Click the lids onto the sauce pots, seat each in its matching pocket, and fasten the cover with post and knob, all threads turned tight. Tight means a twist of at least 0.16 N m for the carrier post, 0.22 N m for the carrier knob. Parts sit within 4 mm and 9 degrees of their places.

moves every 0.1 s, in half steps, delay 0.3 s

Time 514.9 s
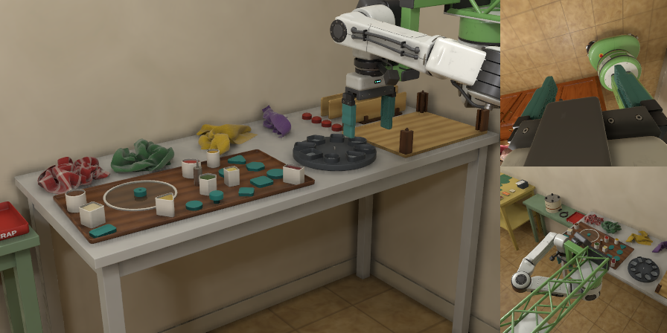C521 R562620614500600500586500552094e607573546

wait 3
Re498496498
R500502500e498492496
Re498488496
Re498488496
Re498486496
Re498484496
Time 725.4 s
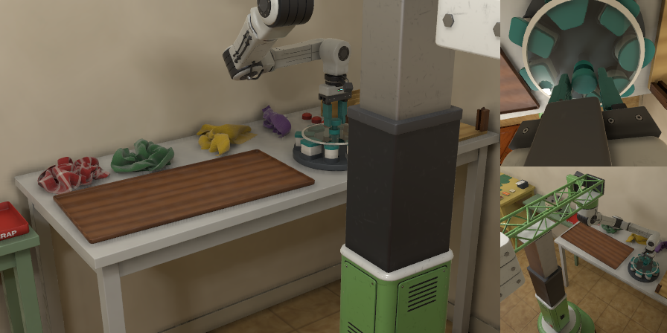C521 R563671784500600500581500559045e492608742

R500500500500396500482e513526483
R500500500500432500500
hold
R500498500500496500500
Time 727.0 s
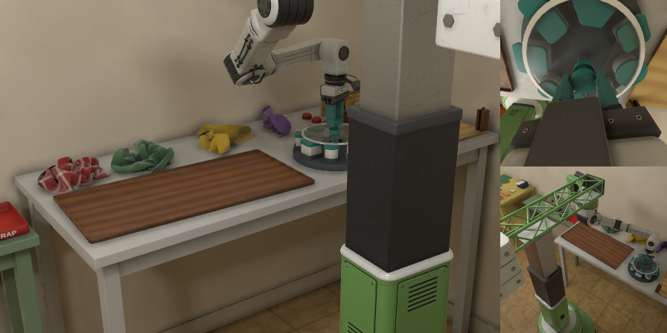C521 R563671784500600499560500580038e493610741

R500498500500612500500
R500498500500612500500e495470514
R500498500500610500500
R498498500500610500500
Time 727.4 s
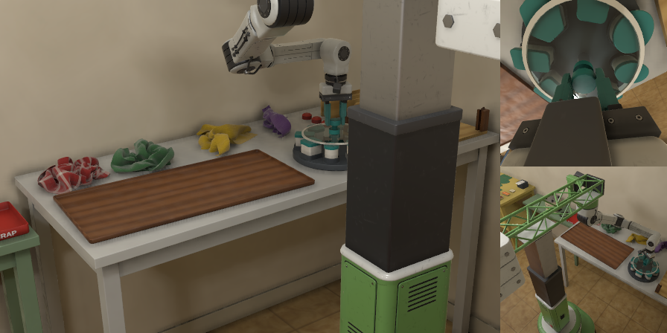C521 R563671784500600500600500502038e491603745

R498498500500610500500e497472514
R498498500500610500500
R498498500500612500500
R498498500500612500500e501474512
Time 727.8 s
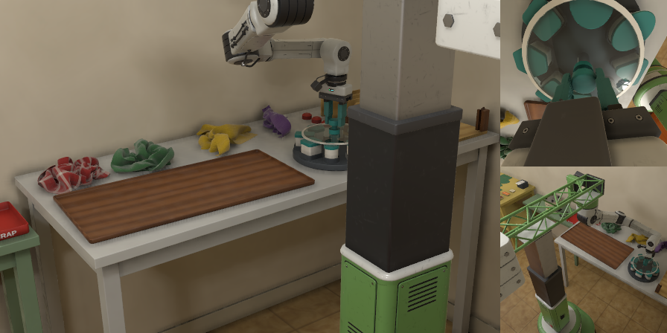C521 R563671784500600500571500429038e491598748

R498498500500610500500
R498498500500610502500
R498498500500612502500e505476512
R498498502500612502500
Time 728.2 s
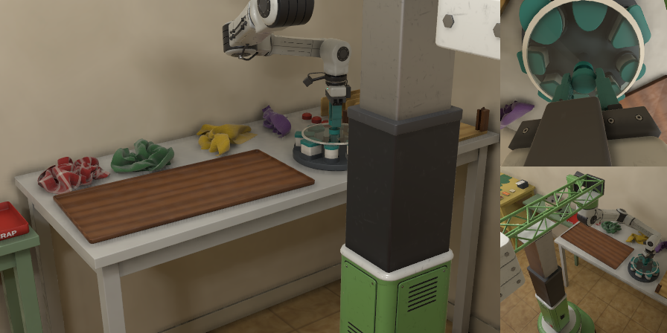C521 R563671784501600500498500400038e490592750

R498498502500610502500
R498498502500610502500e505478510
R498498502500610502500
R498498502502612500500
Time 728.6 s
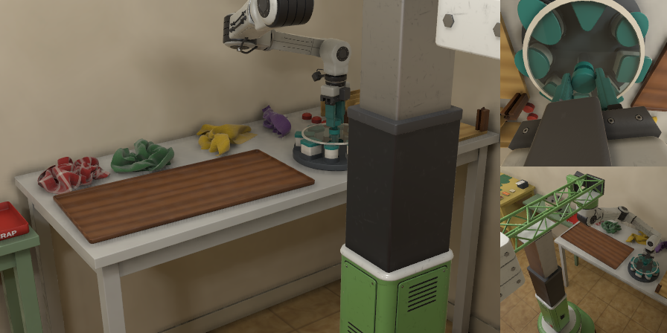C521 R563671784500600500426500433038e491588752

R498498502502604500500e505480508
R498498502502566502500
hold
R500498502500504500500
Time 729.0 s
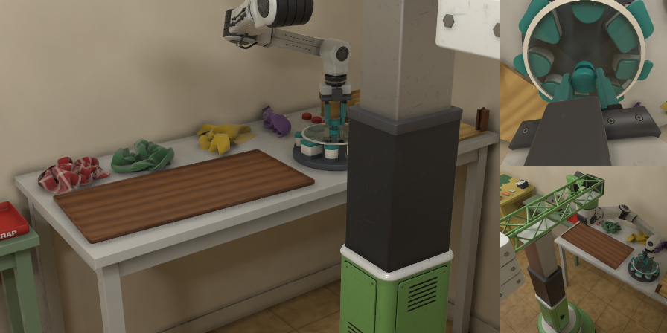C521 R563671784501600500400501506038e491585753

hold
hold
hold
R500498502502500500510
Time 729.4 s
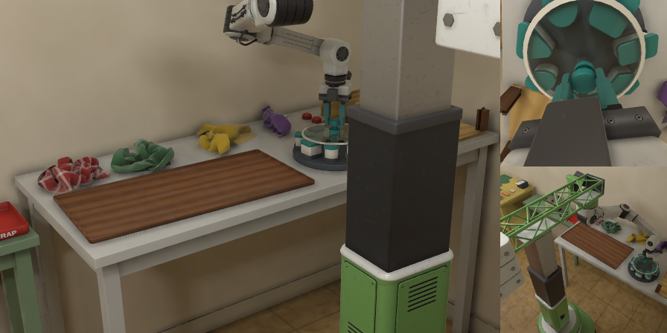C521 R563671784500600500406501535038e492583754

R500498502502500500507
hold
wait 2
R500498500
R500498500500476500500
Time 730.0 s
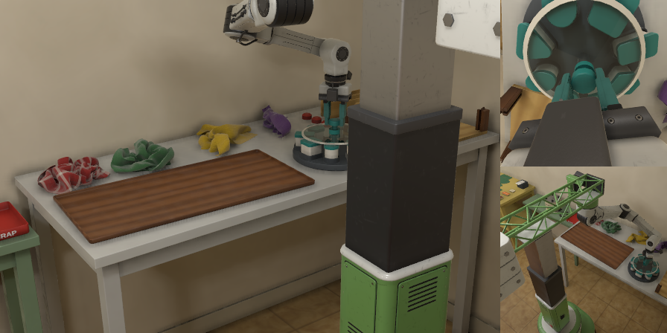C521 R563671784500600500407500536040e492583754

R500498500500434500500
R500500498500404500500
R500500498500394500500e500514496
R502500500500392500500
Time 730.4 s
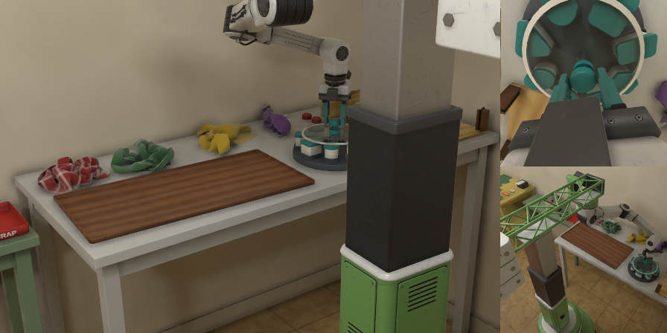C521 R563671784500600500406500534045e492583754

R500498500500392500500
R500500498500392500500e497514494
R500500498500392500500
R500500500500392500500
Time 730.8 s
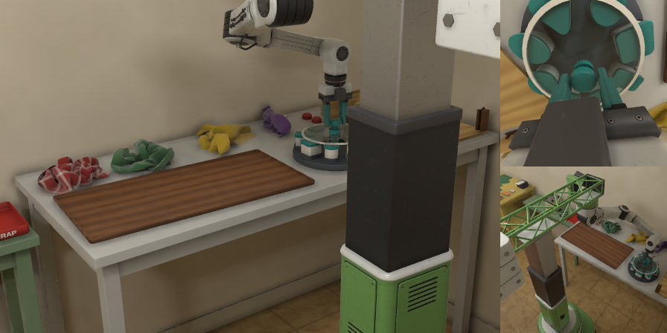C521 R563671784500600500409500458045e491586753

R500500500500392500500e499520492
R500500500498392500500
R500498502500392500500
R500500500500392500500e499520490
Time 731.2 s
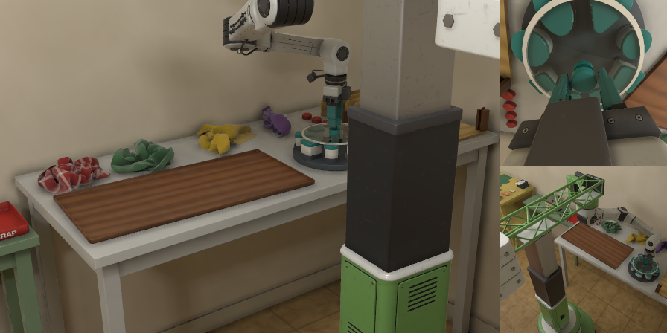C521 R563671784500600500465501406045e490590751

R500500498500394500500
R500500498500394500500
R500500500500392500500e503524488
R500498500500392500500
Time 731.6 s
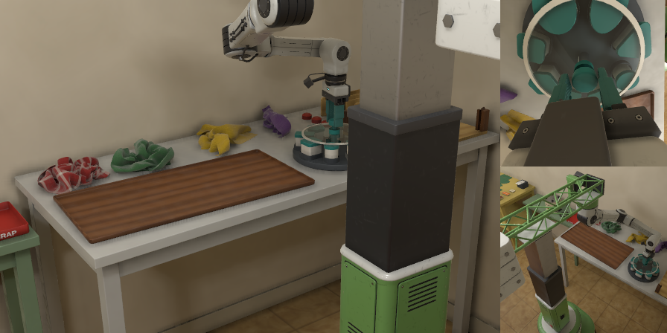C521 R563671784500600500542500409045e490595749

R500498500500392500500
R500500500500392500500e505526488
R500500500500392500500
R500500500500392500500
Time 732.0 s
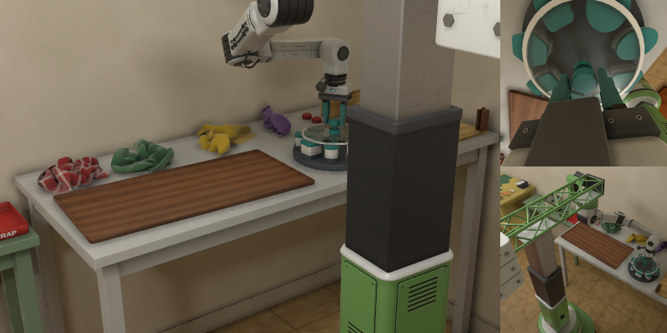C521 R563671784500600500594500465045e490600746

R500500498500392500500e509528485
R502500498500394500500
R502498500500394500500
R500500500500416500482
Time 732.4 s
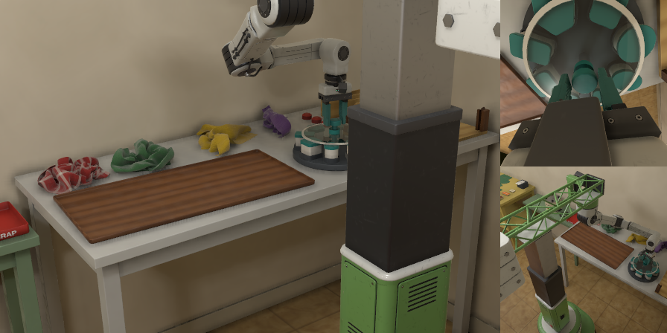C521 R563671784500600500591500542045e491606743

R500500500500456500500e504508496
R500500500500486500500
hold
hold
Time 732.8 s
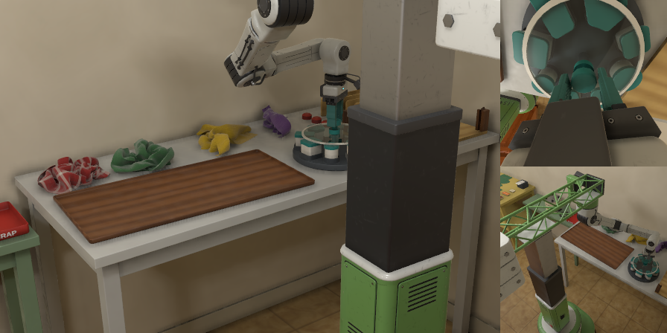C521 R563671784500600500541500591045e493612739

hold
R500498500500524500500
R500498500500566500500
R500498500500596500500e492470519
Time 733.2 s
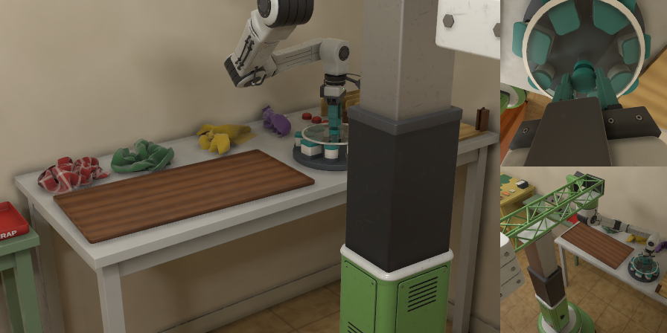C521 R563671784500600500535500594038e493612739

R500498500500606500500
R500498500502608500500
R500498500502608500500e494468519
R500498500500608500500
